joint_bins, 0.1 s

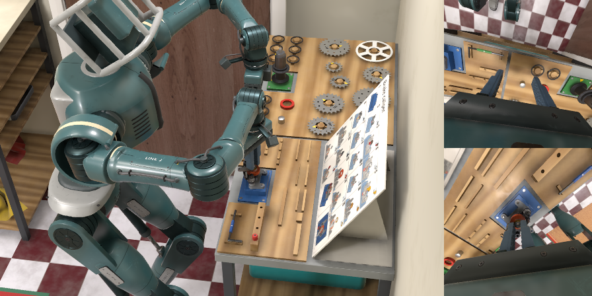R joints 98 17 -95 102 -83 86 -64, 401 -6 89, 0 0 -100, -53 -85 0, 13. L joints 99 60 -91 122 -83 93 -119, 376 232 112, 0 -1 -100, 1 100 -1, 61. Torso joints 362. Base. Camera 630 -1411 1428, -16 73 -67, 98 17 -5

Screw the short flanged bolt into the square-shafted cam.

128 127 128 128 128 129 122 29 128 128 128 128 128 128 128 141 128 128 128 128
